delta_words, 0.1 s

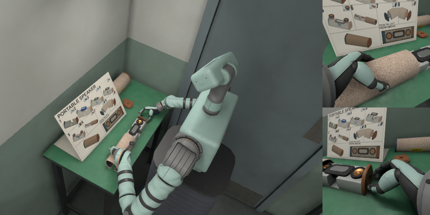R 108 1240 1067, -37 62 -69, -88 0 47, 26, tips 12 20 104, 18 58 106, 3 59 106. L -5 1222 812, 39 77 51, 90 -20 -39, 62, tips 13 -2 105, 17 -76 105, 4 -77 105. Base. Camera 1263, 13 72 69, 98 -18 0

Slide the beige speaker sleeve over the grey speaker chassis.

R left 8 up 5 near 20 tipnear 1 close 1t501500500i500500500m500499500 L right 7 away 16 tipaway 0 close 15t503472497i499518499m501511499 B500500500
